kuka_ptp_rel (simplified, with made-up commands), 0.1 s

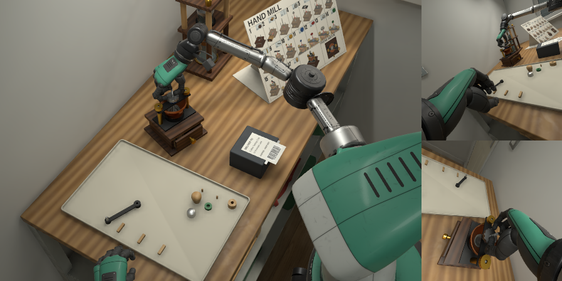R joints 115 60 -87 56 114 -78 -47, 623 -428 1013, 2 -1 -100, 73 68 1, 9, tips 16 31 103, 18 64 106, 7 46 62, -10 43 56, -22 42 51. L joints 67 48 -43 94 115 -57 -35, 563 86 968, 1 -55 -83, -41 76 -51, 16, tips 15 -32 124, 21 -62 125, 4 -62 125, -13 -63 122, -28 -65 109. Torso joints 175. Base. Camera 256 472 2004, 16 -61 -78, -97 -25 -1

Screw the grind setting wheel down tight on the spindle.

R: PTP_REL {A1 0.14, A2 1.07, A3 -0.44, A4 2.45, A5 -1.97, A6 1.82, A7 4.61}
R: GRIP(0.0)
R: SET_thumb({thumb_x 0.4, thumb_y -0.3, thumb_z 1.9})
R: SET_index({index_x -0.2, index_y 0.0, index_z 2.0})
L: PTP_REL {A1 0.01, A2 -0.06, A3 -0.01, A4 -0.12, A5 0.01, A6 -0.03, A7 -0.06}
L: GRIP(15.7)
